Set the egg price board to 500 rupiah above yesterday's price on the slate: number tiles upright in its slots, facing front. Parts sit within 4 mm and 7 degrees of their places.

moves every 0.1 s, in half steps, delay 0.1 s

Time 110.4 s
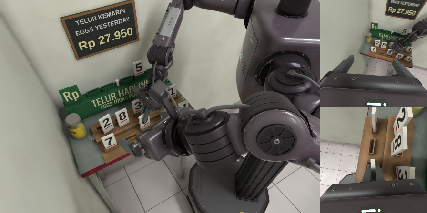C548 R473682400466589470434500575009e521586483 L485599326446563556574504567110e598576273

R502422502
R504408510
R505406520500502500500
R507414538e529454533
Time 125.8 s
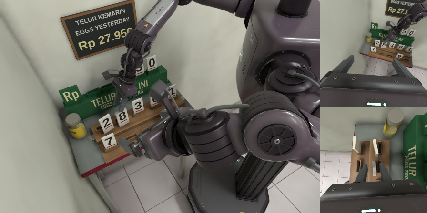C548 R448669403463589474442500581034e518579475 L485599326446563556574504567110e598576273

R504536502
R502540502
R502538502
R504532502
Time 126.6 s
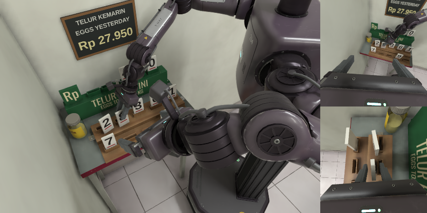C548 R448681403463589474442500581034e517585474 L485599326446563556574504567110e598576273

hold
hold
hold
hold
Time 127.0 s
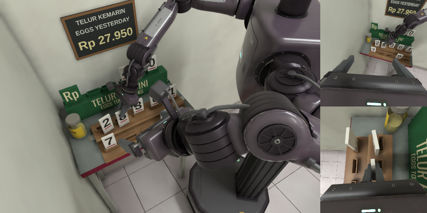C548 R448681403463589474441500581009e517585474 L485599326446563556574504567110e598576273

R502496502
R502480500
R502460500
R504438502
R502418506
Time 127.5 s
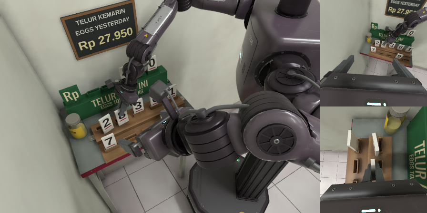C548 R448675403463589474442500581009e518581475 L485599326446563556574504567110e598576273

R493410524
R482412545500502498500e515454519
R468430569500506498500e517460521
R457450587500508500500
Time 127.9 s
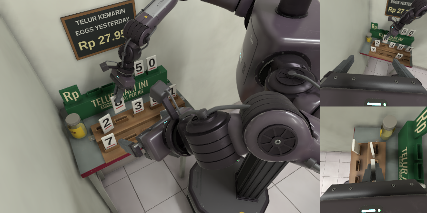C548 R445656410463589474443500582009e521571480 L485599326446563556574504567110e598576273

R453476598500508500500
R452492602500508500500
R455500596500508502500
R459498587500508502500
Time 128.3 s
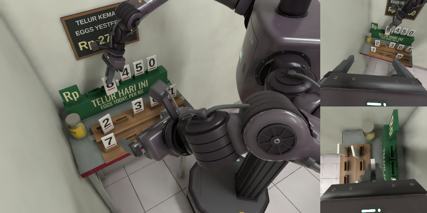C548 R433652431462589476448500585009e524572486 L485599326446563556574504567110e598576273

R472498565500506500500e498504498
R483498541500504500500e496498492
R491496520e496502494
hold
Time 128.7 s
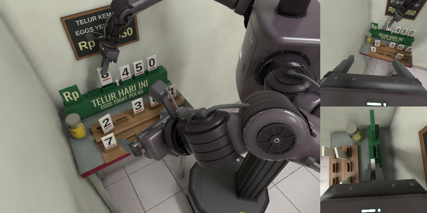C548 R427652443461589478451500587009e524572486 L485599326446563556574504567110e598576273

hold
hold
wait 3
R504498500
hold
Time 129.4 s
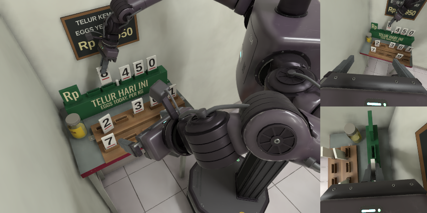C548 R427652444461589478451500587009e524572486 L485599326446563556574504567110e598576273

R504498502
hold
R504500502
R504504502
R504510502
R504520502
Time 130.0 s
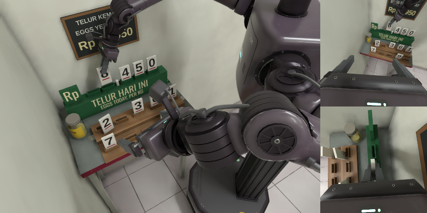C548 R427653444461589478451500587009e524573486 L485599326446563556574504567110e598576273

R504528502
R504530502
R502526502
R504522502
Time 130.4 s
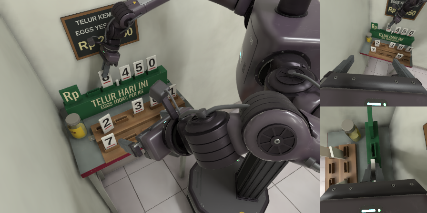C548 R427659444461589478451500587009e523577486 L485599326446563556574504567110e598576273

R504514502502500502521
hold
R504500502500500500500
hold
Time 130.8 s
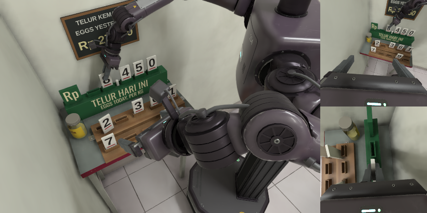C548 R427661444460589478451499587009e523578486 L485599326446563556574504567110e598576273

hold
hold
hold
hold
R502500500
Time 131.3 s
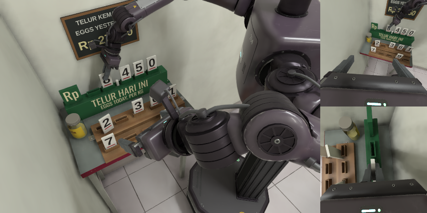C548 R427662444460589478451499587021e523578486 L485599326446563556574504567110e598576273

hold
hold
R504498502
hold
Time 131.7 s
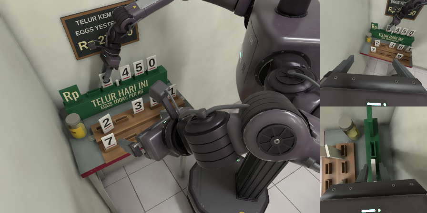C548 R427662444460589478451499587030e523578486 L485599326446563556574504567110e598576273

hold
hold
hold
hold
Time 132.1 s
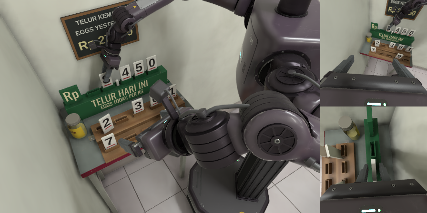C548 R427662444460589478451499587030e523578486 L485599326446563556574504567110e598576273

hold
hold
hold
hold
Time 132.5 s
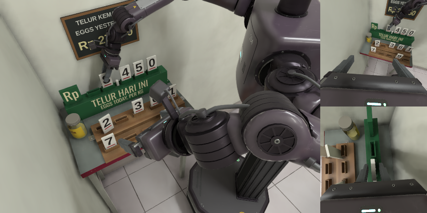C548 R427662444460589478451499587030e523578486 L485599326446563556574504567110e598576273

R504484502
R504468502
R502450502
R502442500e502468490
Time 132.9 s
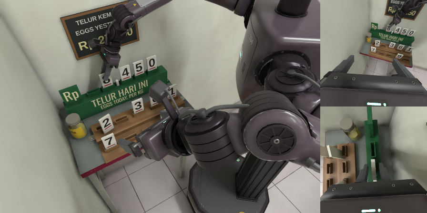C548 R427657444460589478451499587030e524575487 L485599326446563556574504567110e598576273

R504446488500498500500
R507458470500496500500
R508478446498494502500
R507496426498488502500
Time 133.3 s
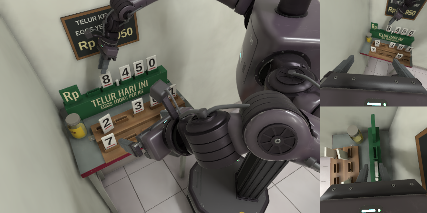C548 R428647439460589477450499586030e524570484 L485599326446563556574504567110e598576273

R509514410498486502500
R510528400498486502504e476516449
R512546394498486504500e474524443
R512554394498486504500
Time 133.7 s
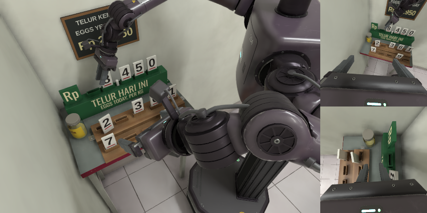C548 R429651418462588472441500580030e519573474 L485599326446563556574504567110e598576273

R513558406498486502500
R511554420496486502500
R508542442
R507528464500496502500
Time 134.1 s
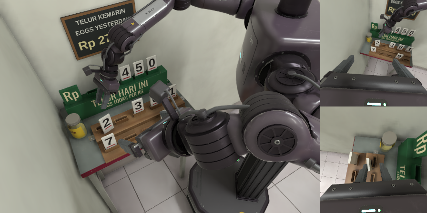C548 R431664398464587467433500574034e515582463 L485599326446563556574504567110e598576273

R505512484
hold
hold
hold
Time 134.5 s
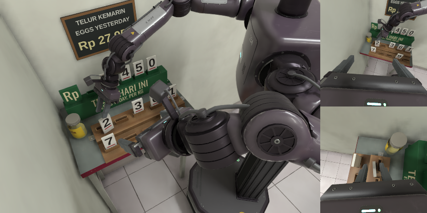C548 R431667394463587466432500573034e515583462 L485599326446563556574504567110e598576273

hold
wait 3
R502506502
R502516502
R504528502
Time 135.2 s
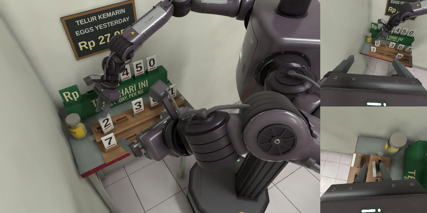C548 R431668394463587466432500573034e515584461 L485599326446563556574504567110e598576273

R504536502
R504540502
R502538502e497522484
R502530502e499518484
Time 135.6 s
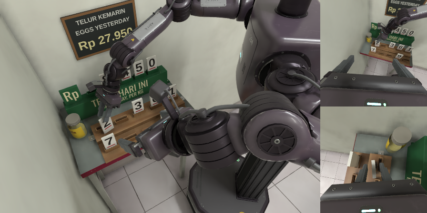C548 R431677394464587467432500573034e514589460 L485599326446563556574504567110e598576273

R504520500498500500466e498512488
R504508502e500508494
hold
hold
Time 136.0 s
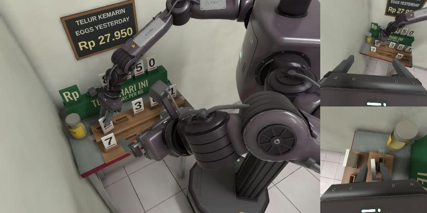C548 R431681394464587466432501573027e514591459 L485599326446563556574504567110e598576273

hold
hold
R502496502
R502480502
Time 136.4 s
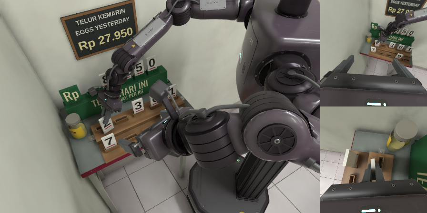C548 R431680394464587466432501573009e514591459 L485599326446563556574504567110e598576273

R504462502
R504438502
R502418506
R493410522500502500500
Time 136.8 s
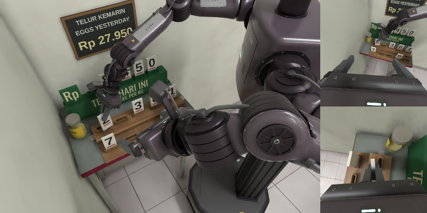C548 R431670394463587466432500573009e515584462 L485599326446563556574504567110e598576273

R483412541500506500500
R472430565500510500500e508464514
R461450587500516500500e507476516
R455472598500518500500e504496512
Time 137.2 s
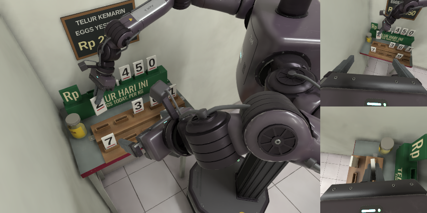C548 R426654405462587468437500577009e517576467 L485599326446563556574504567110e598576273

R452490604500516500500e500510506
R455500598500516500500e496516496
R461498587500516502500
R472498565500512502500
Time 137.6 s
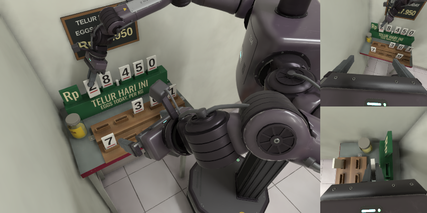C548 R415651427458587473447501585009e517578468 L485599326446563556574504567110e598576273

R484498543500506500500
R495498522
hold
R504498500500502502500
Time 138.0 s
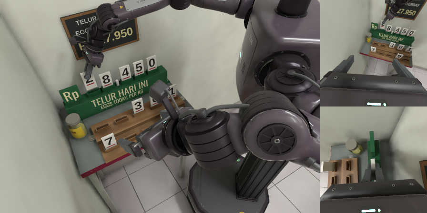C548 R411652435457587475451501587009e516579468 L485599326446563556574504567110e598576273

hold
R504496502500500500500
R504498502
hold
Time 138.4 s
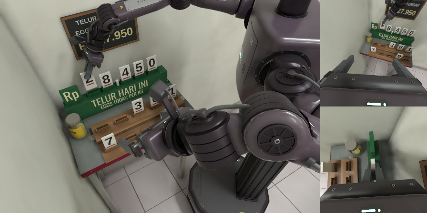C548 R411651435456587475451500587009e516579468 L485599326446563556574504567110e598576273

hold
R504504502
R506510502
R506520502
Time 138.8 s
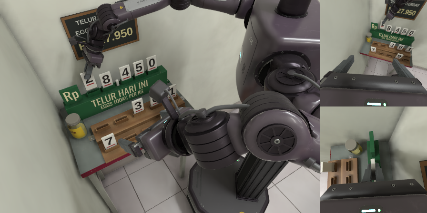C548 R411652435456587475451500587009e516580468 L485599326446563556574504567110e598576273

R504526502
R504530502
R504526502502500500500
R504522502
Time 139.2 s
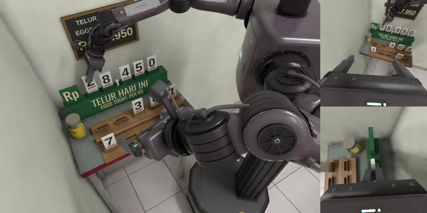C548 R411658435457587475451500587009e515583467 L485599326446563556574504567110e598576273

R504514502500500500521
R504506502
hold
hold
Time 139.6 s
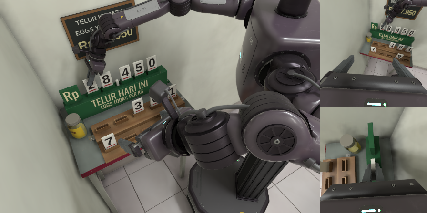C548 R411661435457587476451500587016e515585466 L485599326446563556574504567110e598576273

hold
hold
hold
hold
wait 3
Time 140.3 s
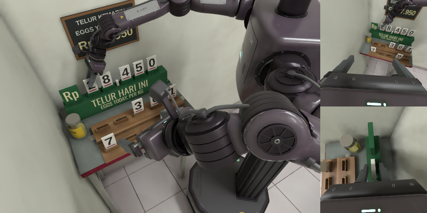C548 R411661435457587476451500587030e515585466 L485599326446563556574504567110e598576273

R506498502
hold
R506498502
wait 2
R504486502
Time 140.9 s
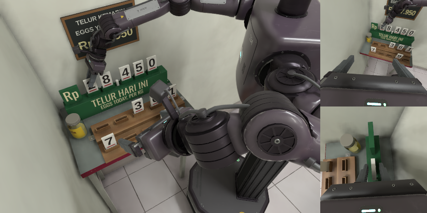C548 R411661435457587476451500587030e515585467 L485599326446563556574504567110e598576273

R504470502
R504452502
R506440498500500500540
R512434488500500500540
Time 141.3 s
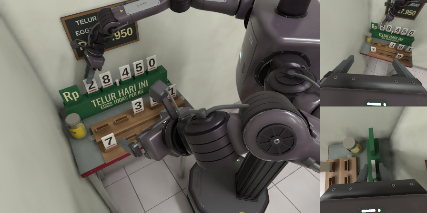C548 R411652435457587476451500587030e516580467 L485599326446563556574504567110e598576273

R519434475500500500540e508458500
R529448459500500500540
R538466445500500500540
R538482437500500500540
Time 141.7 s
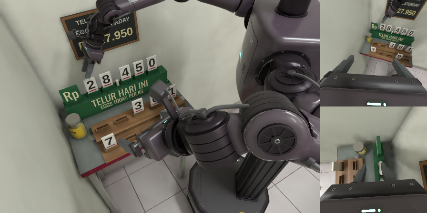C548 R417641426457587476451500587055e518571469 L485599326446563556574504567110e598576273

R536492439500500500540
R532500453500500500540
R521500469
R512498486
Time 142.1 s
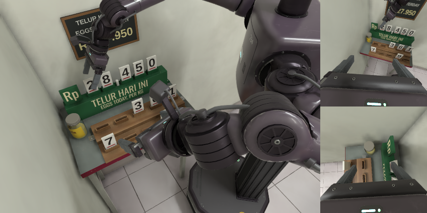C548 R423640415456587476451499587110e518570469 L485599326446563556574504567110e598576273

hold
hold
hold
hold
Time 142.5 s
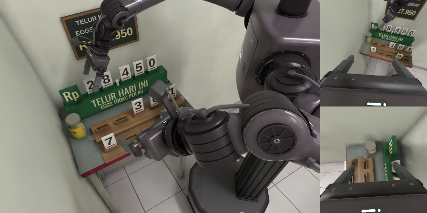C548 R423640414457587476451499587109e518570469 L485599326446563556574504567110e598576273

hold
hold
hold
hold
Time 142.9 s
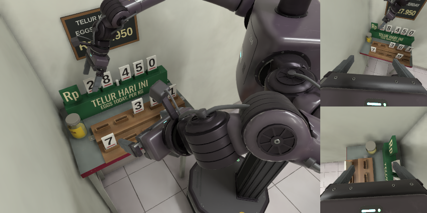C548 R423640414457587476451499587109e518570469 L485599326446563556574504567110e598576273

hold
hold
hold
hold
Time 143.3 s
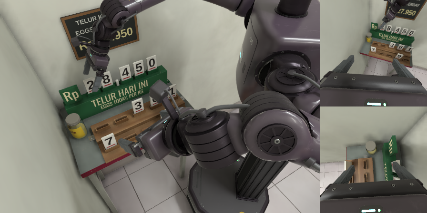C548 R423640414457587476451499587109e518570469 L485599326446563556574504567110e598576273

done
